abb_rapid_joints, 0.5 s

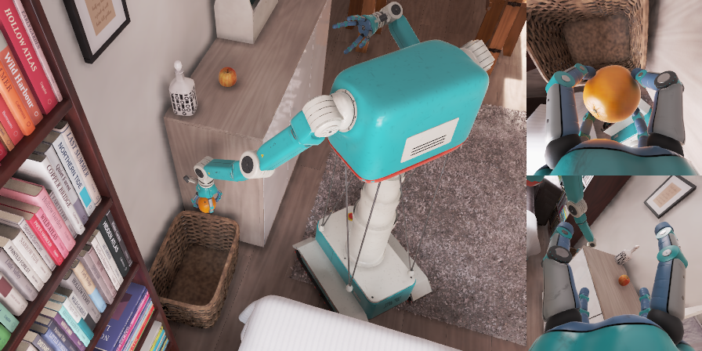R joints 35 18 -2 100 105 -84 40, 432 -77 1061, -15 99 -7, 99 15 2, 126, tips 0 -73 123, 72 0 123, 0 72 123, -72 0 123. L joints 19 31 2 34 31 -56 153, 364 571 515, 3 8 -100, 100 -6 3, 68, tips 0 39 123, 41 0 123, 0 -43 123, -40 0 123. Torso joints 412. Camera -793 877 2072, 58 -28 -76, -45 -89 -1
T_ROB_R: MoveAbsJ [35.5,18.0,-2.4,100.2,105.2,-84.4,40.1], vmax, fine, tool0;
T_ROB_R: g_MoveTo 126.1;
T_ROB_R: Set_thumb [0.0,-72.5,123.2];
T_ROB_R: Set_index [72.4,0.0,123.3];
T_ROB_R: Set_middle [0.0,72.4,123.3];
T_ROB_R: Set_ring [-72.4,0.0,123.3];
T_ROB_L: MoveAbsJ [19.3,30.9,2.5,34.1,30.9,-56.1,152.5], vmax, fine, tool0;
T_ROB_L: g_MoveTo 68.2;
T_ROB_L: Set_thumb [0.0,38.8,122.7];
T_ROB_L: Set_index [41.3,0.0,122.8];
T_ROB_L: Set_middle [0.0,-42.8,122.8];
T_ROB_L: Set_ring [-39.7,0.0,122.9];
Set_torso [412.1];

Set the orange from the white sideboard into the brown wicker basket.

T_ROB_R: MoveAbsJ [36.4,19.9,-3.4,101.5,106.6,-82.5,40.6], vmax, fine, tool0;
T_ROB_L: MoveAbsJ [18.2,30.0,7.0,38.2,27.6,-58.6,152.2], vmax, fine, tool0;
T_ROB_L: g_MoveTo 53.4;
T_ROB_L: Set_thumb [0.0,23.7,118.9];
T_ROB_L: Set_index [20.4,0.0,118.1];
T_ROB_L: Set_middle [0.0,-22.1,118.8];
T_ROB_L: Set_ring [-18.5,0.0,117.0];
Set_torso [368.8];
